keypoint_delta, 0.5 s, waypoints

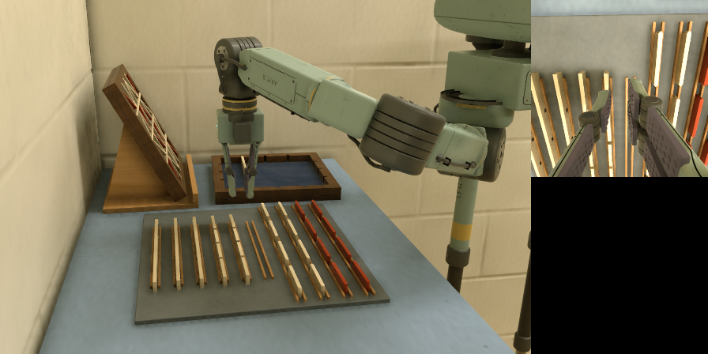R -46 371 1035, 0 100 1, 99 0 15, 18. Base. Camera 1281, 0 32 95, 100 0 0

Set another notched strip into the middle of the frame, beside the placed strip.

R500524401499499497499500498
